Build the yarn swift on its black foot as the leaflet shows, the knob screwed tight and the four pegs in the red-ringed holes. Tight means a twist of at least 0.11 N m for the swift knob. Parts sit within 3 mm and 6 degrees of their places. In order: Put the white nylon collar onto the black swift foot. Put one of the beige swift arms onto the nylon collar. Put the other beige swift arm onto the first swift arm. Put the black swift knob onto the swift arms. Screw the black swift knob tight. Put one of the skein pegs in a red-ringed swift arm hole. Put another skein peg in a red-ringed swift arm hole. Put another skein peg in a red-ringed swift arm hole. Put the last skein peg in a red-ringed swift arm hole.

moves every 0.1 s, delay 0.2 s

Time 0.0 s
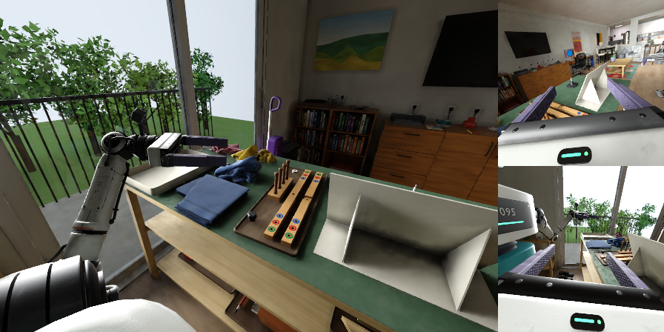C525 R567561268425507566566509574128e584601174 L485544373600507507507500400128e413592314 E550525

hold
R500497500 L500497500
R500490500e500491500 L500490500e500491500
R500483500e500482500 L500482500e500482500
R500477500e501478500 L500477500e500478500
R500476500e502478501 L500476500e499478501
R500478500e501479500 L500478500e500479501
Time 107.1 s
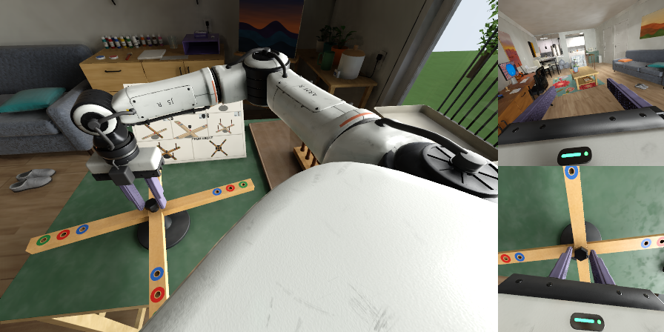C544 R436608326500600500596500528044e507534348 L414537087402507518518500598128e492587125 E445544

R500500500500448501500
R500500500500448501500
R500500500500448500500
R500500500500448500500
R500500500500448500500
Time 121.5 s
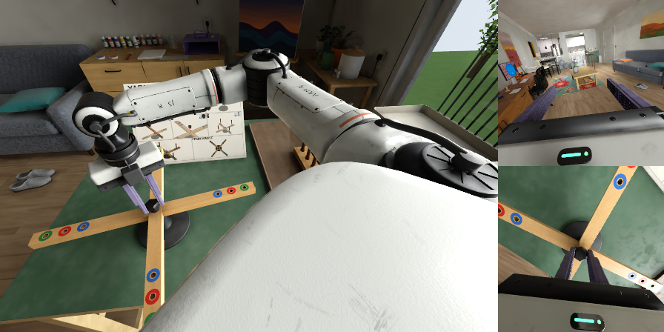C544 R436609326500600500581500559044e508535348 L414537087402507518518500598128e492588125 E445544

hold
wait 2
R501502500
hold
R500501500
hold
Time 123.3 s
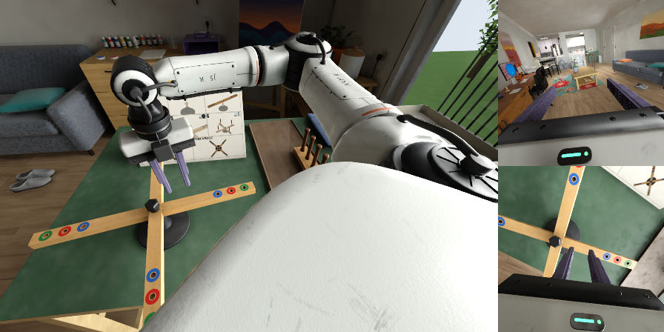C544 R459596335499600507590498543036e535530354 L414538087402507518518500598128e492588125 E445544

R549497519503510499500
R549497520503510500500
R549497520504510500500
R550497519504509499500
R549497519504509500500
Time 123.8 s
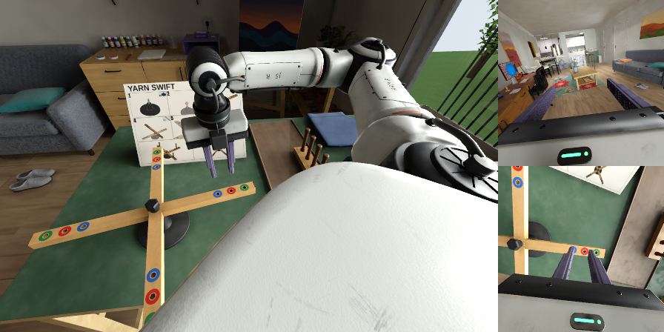C544 R487594345499599514597497525036e564533349 L414537087402507518518500598128e492588125 E445544

R549498519504510500500
R550497519503510500500e543512471
R550497519503510500500e539516469 Le500502499
R549497519504510500500e535516467
R549497519504510500500
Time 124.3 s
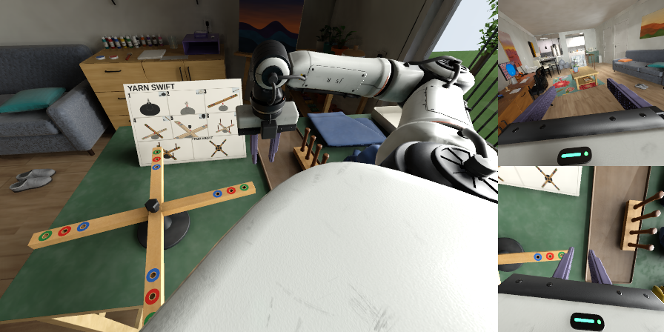C544 R515592356501598520600497506036e590539334 L414537087402507518518500598128e492587125 E445544

R550497519504510499500
R550498519504510499500
R549498519504510500500e521501466
R548499519504510500500
R544503517504509500500
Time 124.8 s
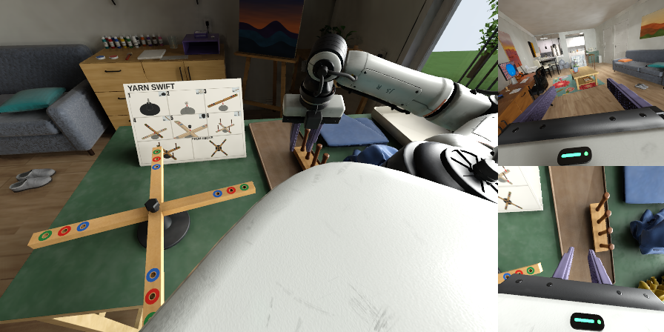C544 R543591366505596527599498487036e605544313 L414537087402507518518500598128e492587125 E445544

R537507514503507500500
R524511509502505500500
R512512505502504500500
R504508502
hold
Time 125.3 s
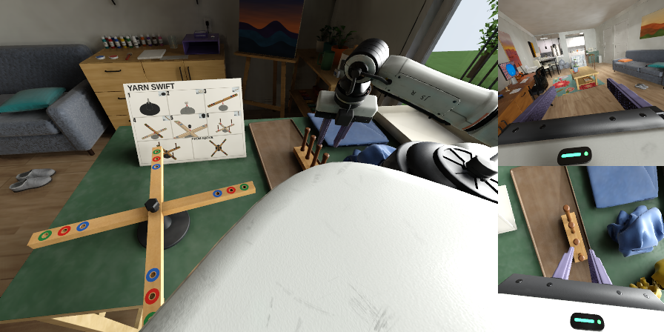C544 R562594373508595531596500473036e610545302 L414537087402507518518500598128e492587125 E445544

hold
hold
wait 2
R499499500
hold
hold
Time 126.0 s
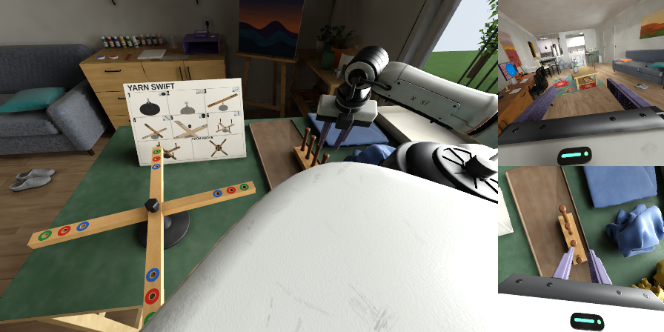C544 R562596374509595531596500472036e610545302 L414537087402507518518500598128e492587125 E445544

hold
R500508499e500505498
R500516498500501500500
R500522498
R500526498
R500525499
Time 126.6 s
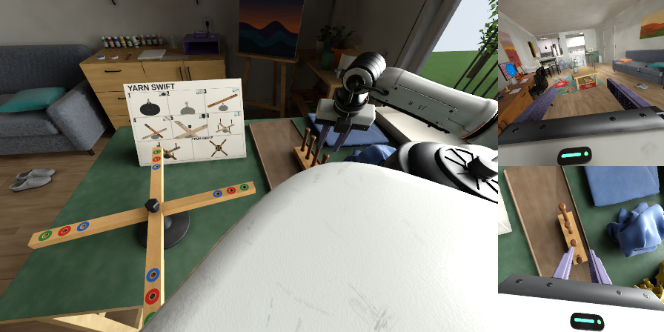C544 R562600373509595531596500471036e610546301 L414537087402507518518500598128e492587125 E445544

R500522500e500503499
R500516500e500503499
R500511500e500503499
hold
R500501500
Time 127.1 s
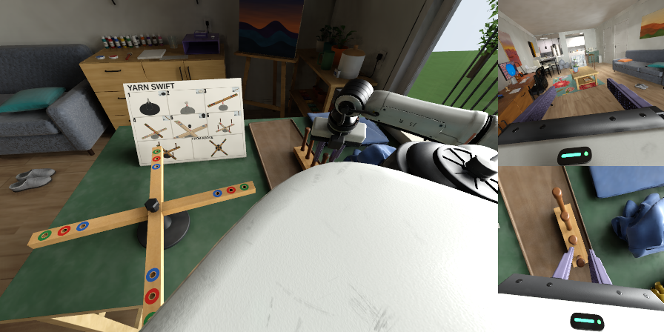C544 R562612373509595531596500471036e610547300 L414537087402507518518500598128e492587125 E445544

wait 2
R500500500500500500497
R500500500500500500496
hold
R500500500500500500497
hold
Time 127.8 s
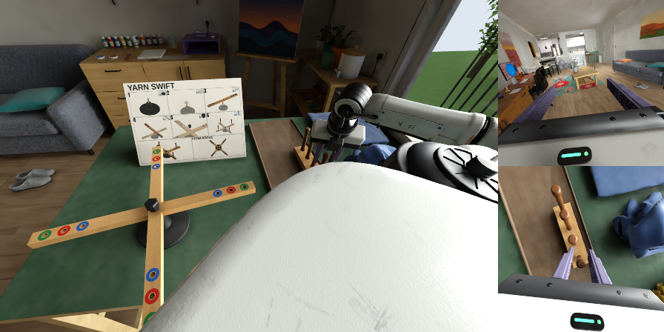C544 R562613373509595531596500471032e611547300 L414537087402507518518500598128e492587125 E445544

R500500500500500500497
hold
R500500500500500500497
hold
R500500500500500500497
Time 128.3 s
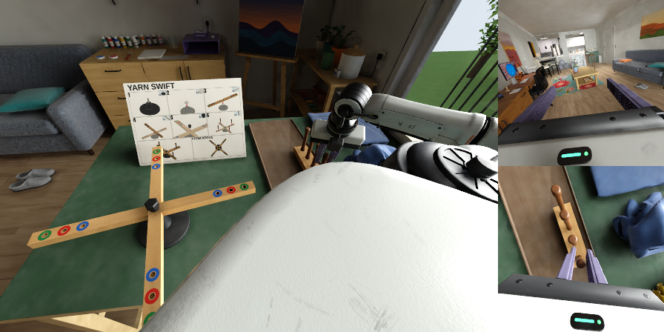C544 R562613373509595531596500471023e611547300 L414537087402507518518500598128e492587125 E445544

hold
R500500500500500500497
hold
hold
R500495500
R500486500
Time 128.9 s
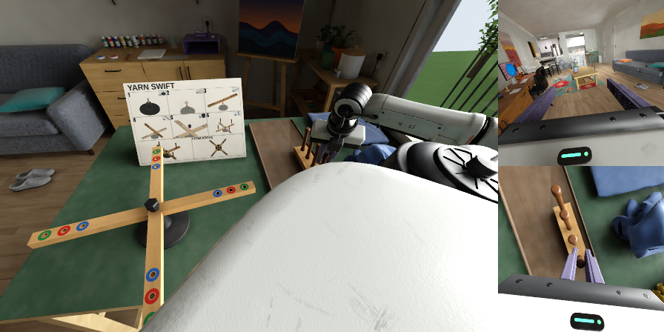C544 R562613373509595531596500471018e611547300 L414537087402507518518500598128e492587125 E445544

R497475499500497500500
R490468497500493500500
R478467493500490500500e497499509
R465471489500487500500e493499518
R456477486500486500500e491497524
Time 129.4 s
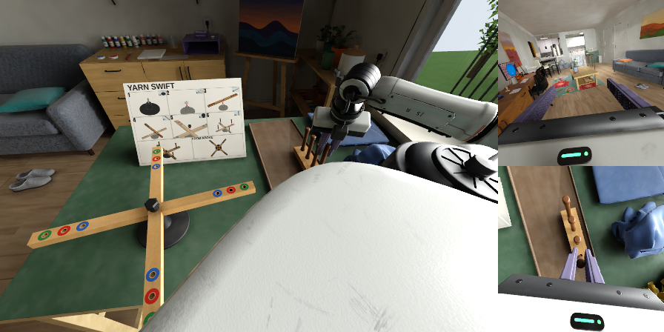C544 R557599371506595532598500480018e610546302 L414537087402507518518500598128e492587125 E445544

R452484484500486499500e486496531
R450488483500485500500e484495532
R450490483499485500500e480492535
R450491483499486500500e476492537
R449491483500486501500e473493536
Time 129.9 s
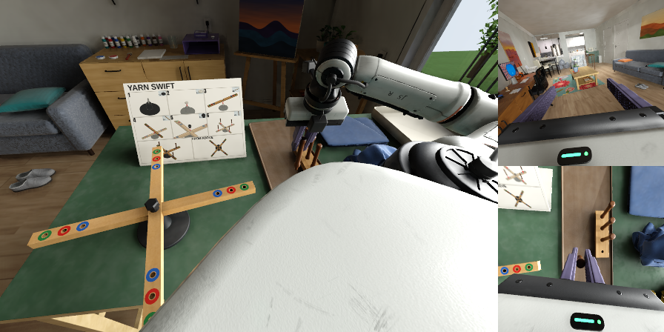C544 R531589363498594533600499508018e602542319 L414537087402507518518500598128e492587125 E445544

R450491483500485501500
R450491483499485500500
R449491483499485500500
R449493483500486501500
R450493482500486501500
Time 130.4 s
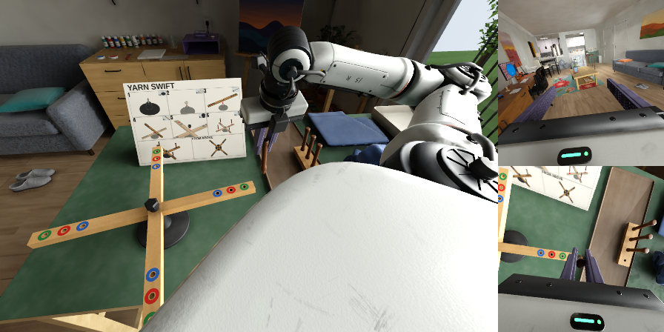C544 R502584353489595530593499536018e583536339 L414537087402507518518500598128e492587125 E445544

R450493482500485501500
R449495482500485501500e455488518
R449496482500485500500e452485514
R449496483500485500500e454488511
R449497482499486501500
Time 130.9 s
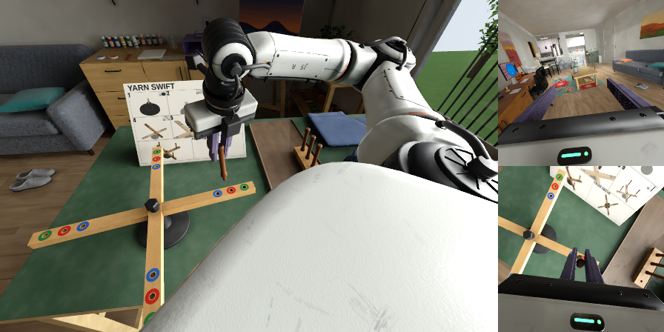C544 R474582343481595526580499560018e556530351 L414537087402507518518500598128e492587125 E445544

R450498482499486501500
R450499482500485501500
R449499482500485501500
R449500482500486501500
R450502482500486501500e459497492
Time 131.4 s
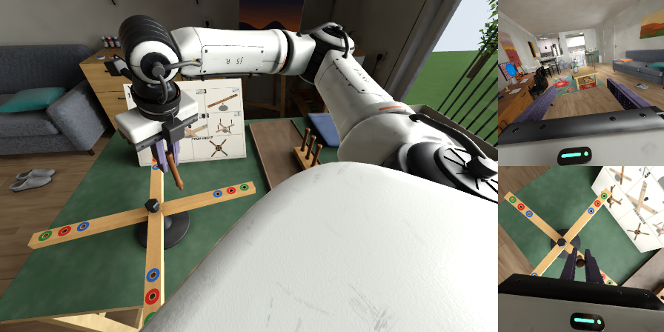C544 R445581334475595519560500580018e529527353 L414537087402507518518500598128e492587125 E445544

R450502482500485501500
R450502482500485501500
R450503482500485501500
R449503482500485502500
R450503482500486502500
